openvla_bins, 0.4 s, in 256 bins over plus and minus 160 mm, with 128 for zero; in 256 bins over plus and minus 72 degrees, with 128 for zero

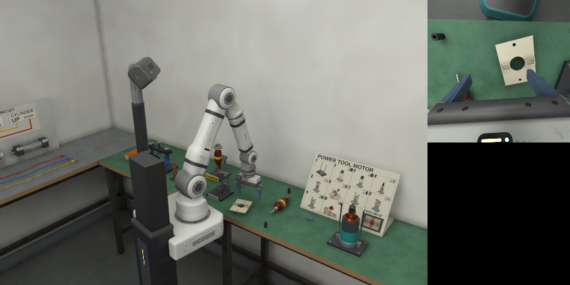R 181 275 1949, 5 92 38, -83 -17 52, 104. Base. Camera 1899, -3 -92 -38

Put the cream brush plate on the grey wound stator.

103 130 148 128 116 124 242 128 128 128
